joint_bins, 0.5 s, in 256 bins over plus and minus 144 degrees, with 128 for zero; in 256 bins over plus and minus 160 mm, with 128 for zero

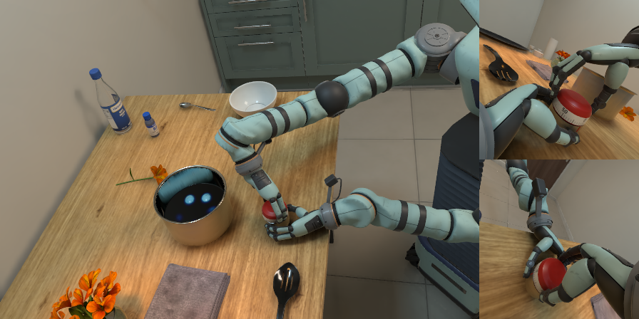R joints 99 35 -17 33 117 -122 -31, 730 -189 55, 0 0 -100, 6 100 0, 58, tips 13 5 105, 18 76 105, 3 74 105. L joints 74 -5 -21 64 4 -38 111, 728 -185 18, 33 -90 -29, -94 -34 0, 56, tips 13 -3 105, 18 -72 105, 4 -72 105. Torso joints 64. Camera 1008 395 874, -26 -67 -70, -83 53 -19

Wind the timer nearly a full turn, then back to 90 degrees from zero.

118 133 127 151 120 141 150 128 129 135 127 128 123 128 128 126 128 128 128 128 128 128 128 128 132 128 128 128 128 128 128 128 128 128 128
